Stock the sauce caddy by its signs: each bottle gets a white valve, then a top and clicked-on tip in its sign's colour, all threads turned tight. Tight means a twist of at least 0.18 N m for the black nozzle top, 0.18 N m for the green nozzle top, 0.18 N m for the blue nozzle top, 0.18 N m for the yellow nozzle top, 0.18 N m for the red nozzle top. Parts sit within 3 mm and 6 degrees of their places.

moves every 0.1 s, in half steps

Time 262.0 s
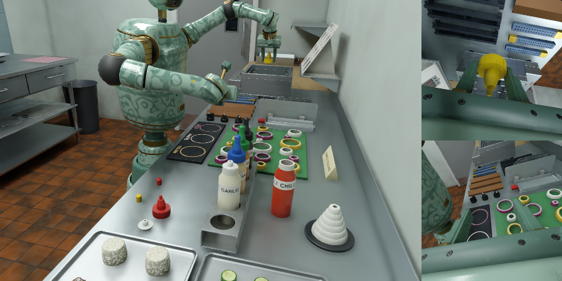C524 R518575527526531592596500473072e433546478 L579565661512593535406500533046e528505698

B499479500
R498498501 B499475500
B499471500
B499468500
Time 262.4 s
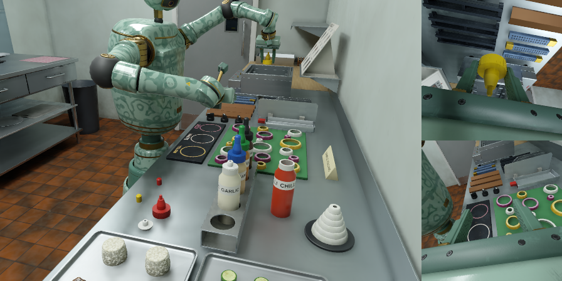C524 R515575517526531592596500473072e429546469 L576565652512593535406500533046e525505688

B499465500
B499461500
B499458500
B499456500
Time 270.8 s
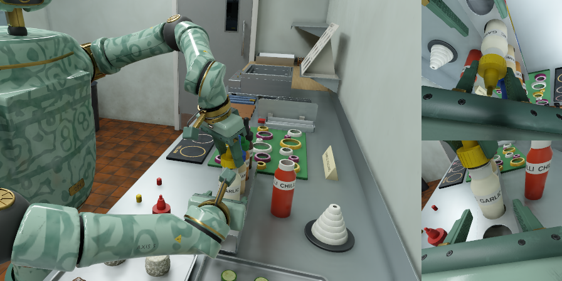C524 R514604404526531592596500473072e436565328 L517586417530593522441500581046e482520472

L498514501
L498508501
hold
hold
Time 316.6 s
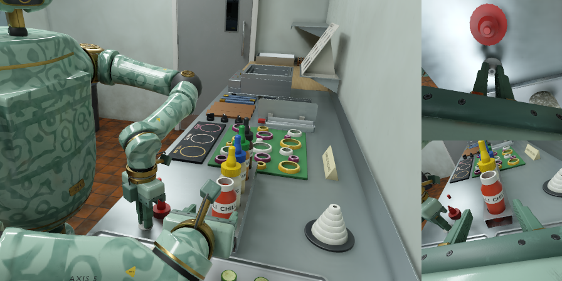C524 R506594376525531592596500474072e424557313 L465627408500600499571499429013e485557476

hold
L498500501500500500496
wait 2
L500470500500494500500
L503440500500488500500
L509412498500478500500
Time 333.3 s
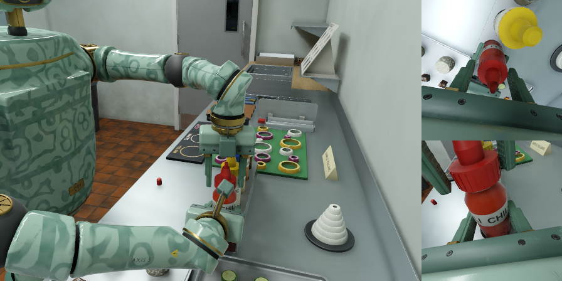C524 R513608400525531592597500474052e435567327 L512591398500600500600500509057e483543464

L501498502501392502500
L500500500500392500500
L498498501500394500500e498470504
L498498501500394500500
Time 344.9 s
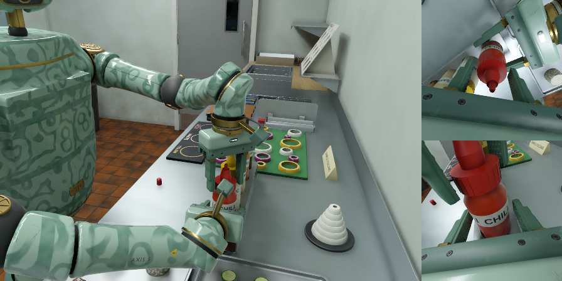C524 R513608400526531592596500473072e435567327 L512592398501600500411500455060e480557460

L498498501
R498498497 L498494501
R493494485 L498470501
R490488467 L498442501
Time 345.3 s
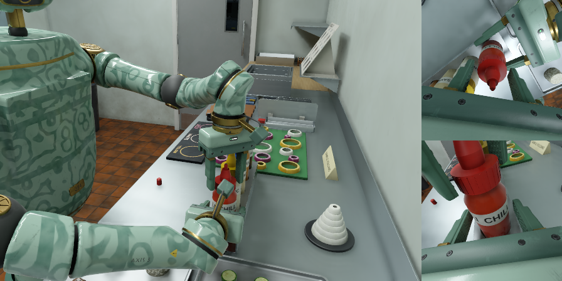C524 R513608399525531592596500473072e435567326 L512590398500600500411500455060e480556460

R486482453 L498414501500496500500
R483480445 L495404504500492500500
R485482451 L483424523500490500500e514436532
R489486463 L465458547500490500476e528454572
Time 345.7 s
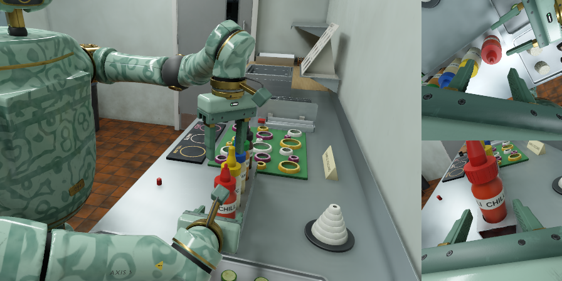C524 R510604388525531592596500473072e430564320 L511572400501600500413501451060e482542462

R494492482 L451502570501490502500e531492597
L442534582501490502500
L439548585500490503500
L438550583500490503500
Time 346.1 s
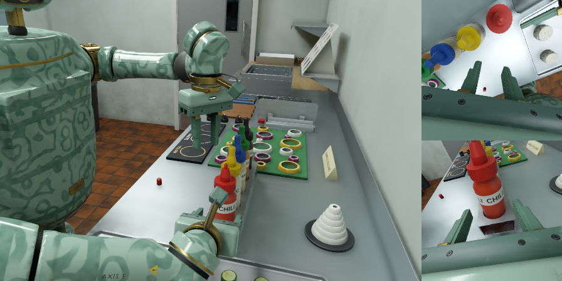C524 R509604386525531592596500473072e429563319 L500577415501600499417501444036e488544483

L438550583501490502500
L436550584501490502500
L436550584502490503500
L438548583502492503500
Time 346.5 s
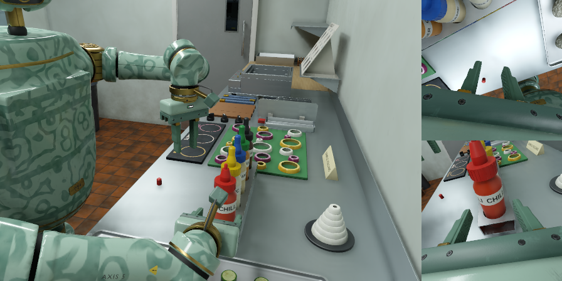C524 R509604386525531592596500474072e429563319 L487587433501600500421501438036e487550503

L439550582501492502500
L438550583500490503500e475540582
L439552582500490503500
L442558579501490502500
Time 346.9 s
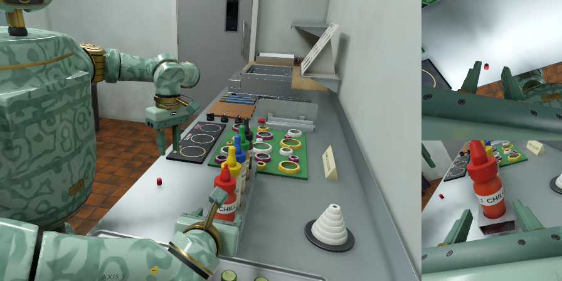C524 R509604386525531592596500474072e429563319 L474597449500600499425500433036e482557520

L451572565500492500500
L461582548500494500500
L478574527501496502500
L491560512
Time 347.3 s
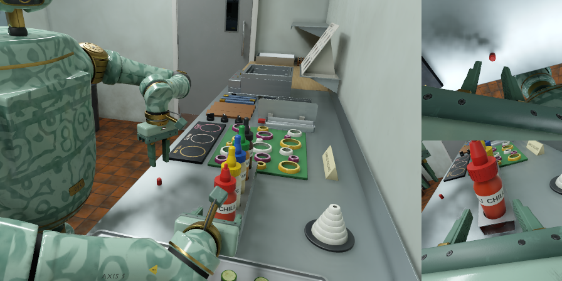C524 R509603386525531592596500474072e429563319 L466613460500600500429500430036e474568531

L497534502
hold
hold
hold
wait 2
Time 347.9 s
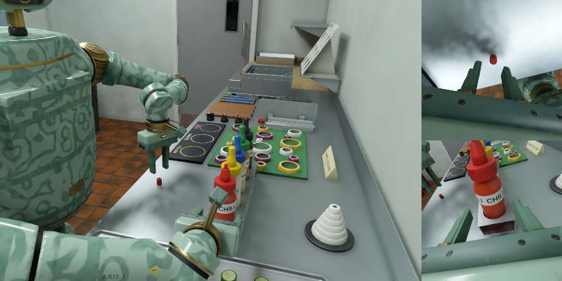C524 R509604386525531592596500473072e429563319 L466618460500600500429500430036e472571532

hold
L500500497
hold
hold
hold
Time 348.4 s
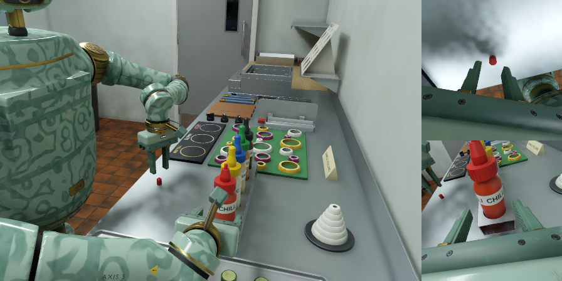C524 R509604386525531592596500474072e429563319 L466618460500600500429500430036e472571531

L497520500
L498540497
L496548495
L496542498
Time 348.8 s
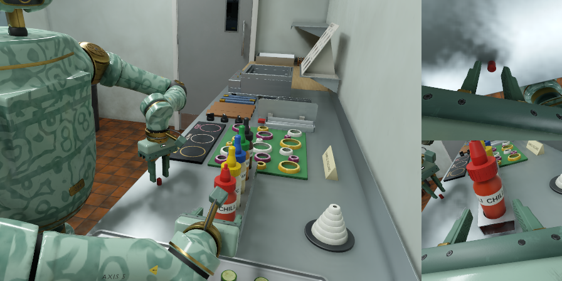C524 R509604386525531592596500474072e429563319 L466625459500600500429500430036e470576531

L497526500499498498500e484524502
L498508501
hold
L500498500500500500470
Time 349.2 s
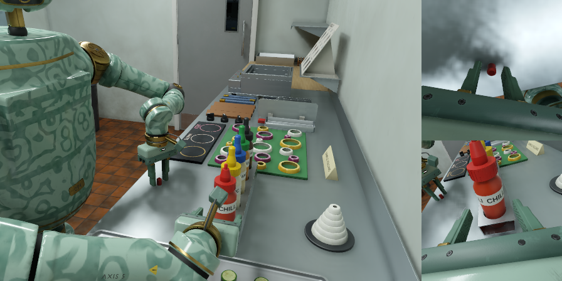C524 R509604386525531592596500473072e429563319 L466628459500600500429500429036e468579531

hold
hold
hold
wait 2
L500474500
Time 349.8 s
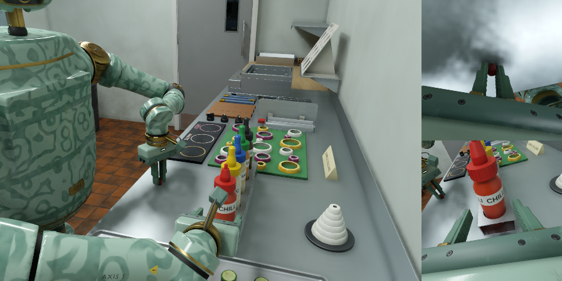C524 R509604386525531592596500474072e429563319 L466627459500600500429500429015e468579531

L504448495500496500500
L516436478500484500500
L527438459501472502500
L535444450501464502500
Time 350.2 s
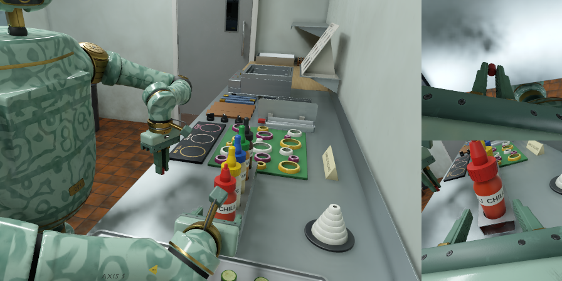C524 R509604386525531592596500473072e429563319 L470614454500600500440500420015e475570526

L537452446500462500500
L537456446500462500500
L537456446500462500500
L537456449500462500500
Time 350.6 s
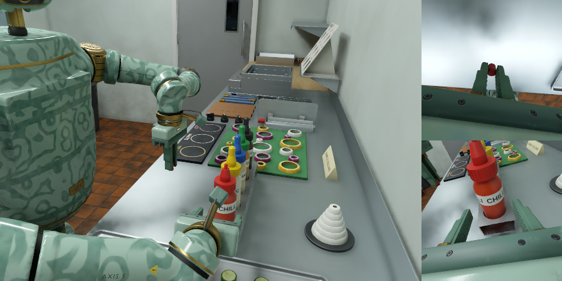C524 R509604386525531592596500473072e429563319 L478605442500600500465500406015e483561515

L538456448500462500500
L537456446499462498500
L535456448499462498500
L537454446500462500500
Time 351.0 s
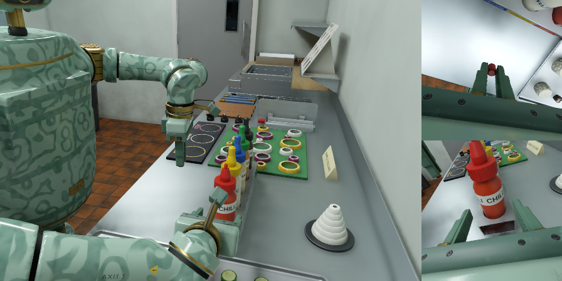C524 R509604386525531592596500473072e429563319 L486595431500600500493500400015e487552504

L537454446500462500500e507464447
L537458446499462498500
L538458448499462498500
L537456449500462500500
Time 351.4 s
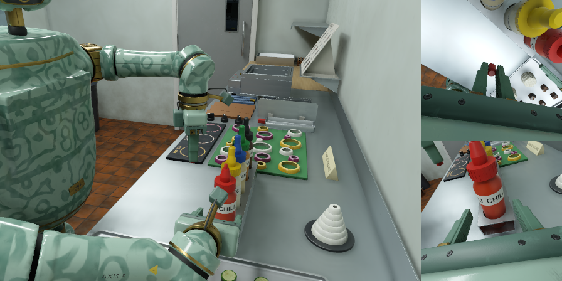C524 R509604386525531592596500473072e429563319 L495586420500600500521500402015e488543492

L537456449500462500500
L537456446499462498500
L537456446499462498500
L537456446499462498500
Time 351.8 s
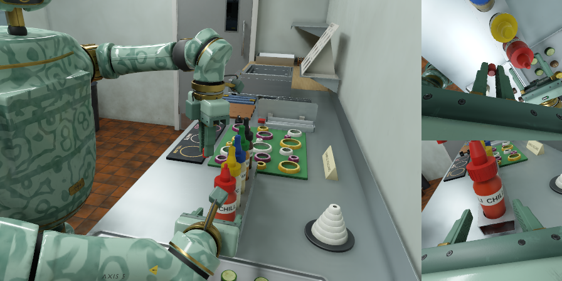C524 R509604386525531592596500473072e429563319 L503577409500600500547500412015e487535480

L535456448499462498500
L537462449500464497500
L533474454502466499500
L524500466500476500500
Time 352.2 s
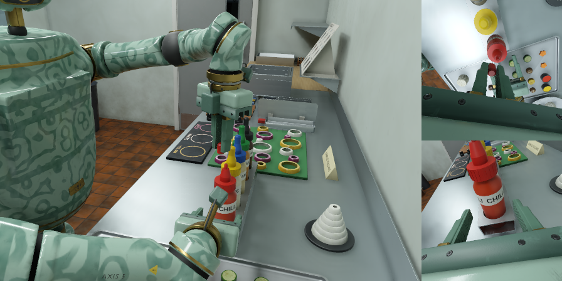C524 R509604386525531592596500473072e429563319 L510570399500600501568501427015e481528464

L512522483499488498500
L505522496
hold
hold
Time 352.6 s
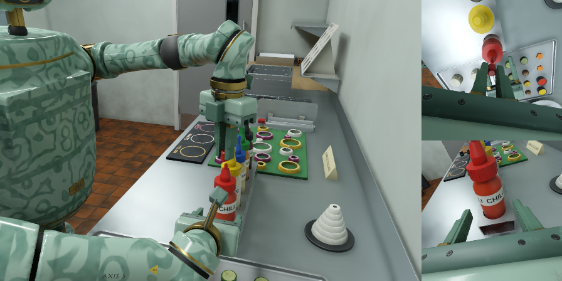C524 R509604386525531592596500474072e429563319 L511574397500600500571500429015e480530462

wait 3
L498500501
hold
L498500501
hold
hold
L504500505
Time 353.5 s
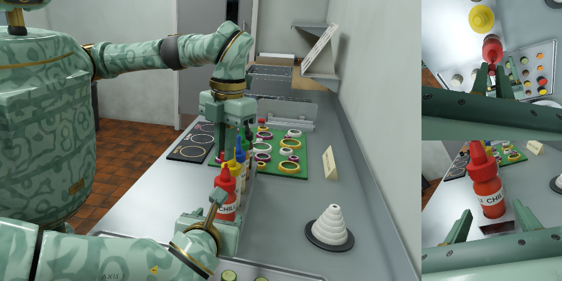C524 R509604386525531592596500474072e429563319 L511574397500600500570500429015e481530462

L507502510
L506510508
L501518504
L498522501
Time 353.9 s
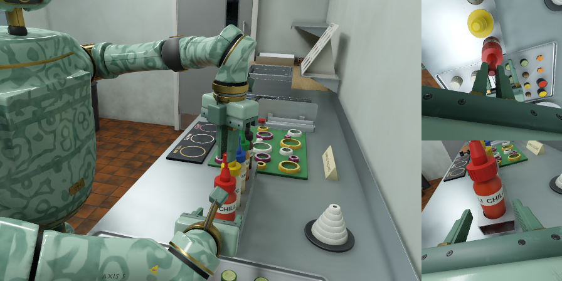C524 R509604386525531592596500474072e429563319 L512576399500600500570500429015e481532463

L500520500
L500512500
hold
hold
hold
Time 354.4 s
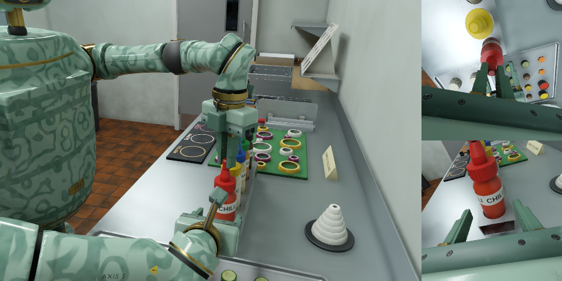C524 R509604386525531592596500474072e429563319 L513579399500600500570500429015e482534463

L498500501500500500510
hold
hold
hold
L498494501
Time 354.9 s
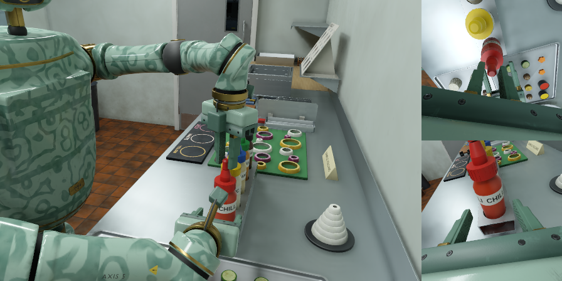C524 R509604386525531592596500474072e429563319 L513579399500600500570500429025e482534463

L498480501
L497468500
L497476500
hold
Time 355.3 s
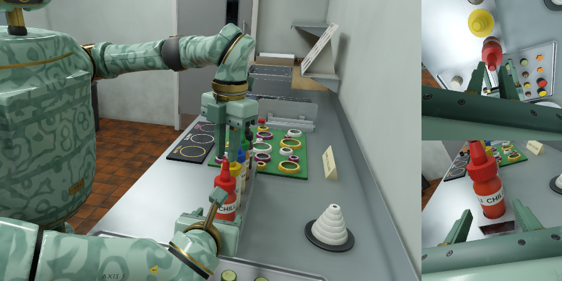C524 R509603386525531592596500474072e429563319 L512575399500600500570500429025e481531463

L498498501
L498498501500500500481
hold
hold
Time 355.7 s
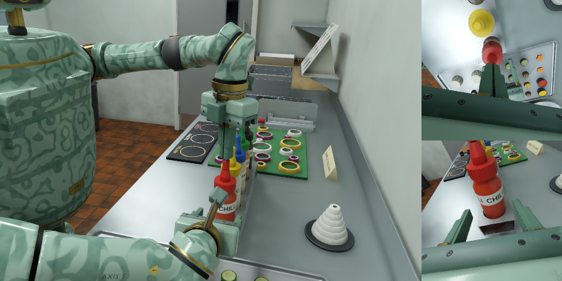C524 R509604386525531592596500474072e429563319 L512575399500600500570500429001e481531463

hold
L500500500
L500508500
L498518501
L498522501
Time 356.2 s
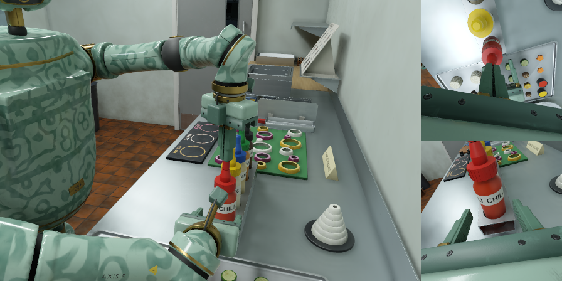C524 R509603386525531592596500474072e429563319 L512576399500600500570500429001e481532463

L498526501
L500526500
L500524500
L500510500
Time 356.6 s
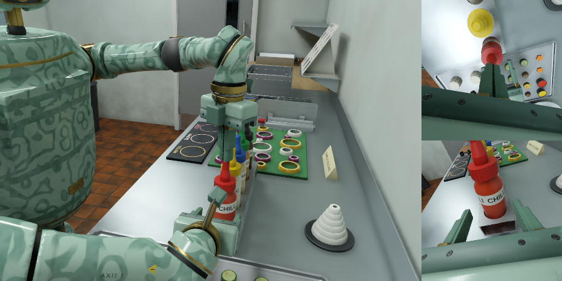C524 R509603386525531592596500473072e429563319 L512576399501600499570499429001e482532463

L500494500501500502524
L498492501
hold
L498496501
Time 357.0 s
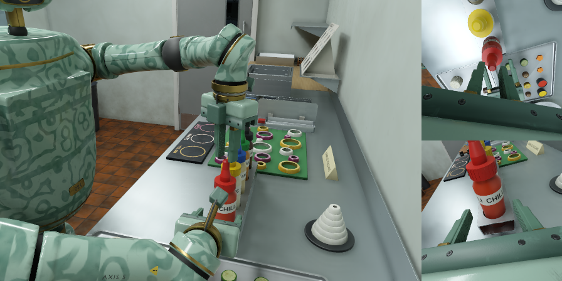C524 R509604386525531592596500474072e429563319 L512575399500600500570500429025e481531463

L500500500
L500516500
L498530501
L498524501
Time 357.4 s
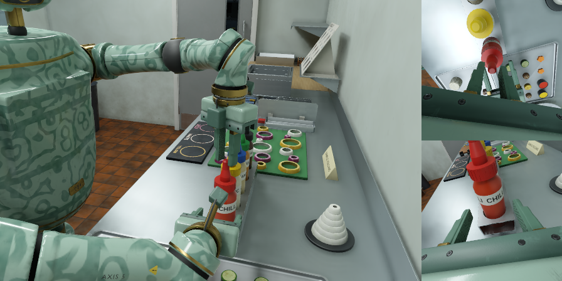C524 R509604386525531592596500473072e429563319 L512578399500600500571500429025e482533463

hold
hold
L498498501500500500481
hold
